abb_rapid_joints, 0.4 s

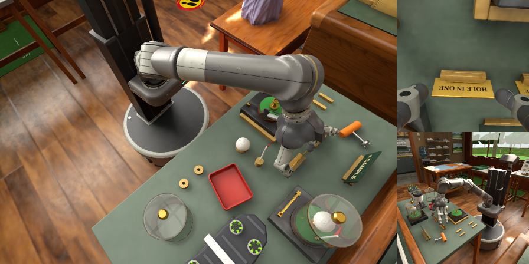R joints 30 47 66 49 -80 98 -101, 808 -51 900, 38 -1 -93, 9 100 2, 82, tips 0 -55 176, 30 123 159, 0 51 178, -30 125 157. Torso joints 402. Base. Camera 784 -381 1501, -37 31 -88, 74 66 -8
MoveAbsJ [30.0,47.1,65.8,48.6,-79.5,98.3,-100.5], vmax, fine, tool0;
g_MoveTo 82.3;
Set_thumb [0.0,-54.5,176.2];
Set_index [30.3,122.7,158.8];
Set_middle [0.0,51.1,178.3];
Set_ring [-30.3,124.8,156.9];
Set_torso [401.7];
Set_base [0.0,0.0,0.0];

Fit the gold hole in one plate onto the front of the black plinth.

g_MoveTo 70.7;
Set_thumb [0.0,-47.6,175.2];
Set_index [30.3,123.2,158.3];
Set_middle [0.0,41.9,177.3];
Set_ring [-30.3,123.8,157.9];
Set_base [-0.2,0.0,0.0];
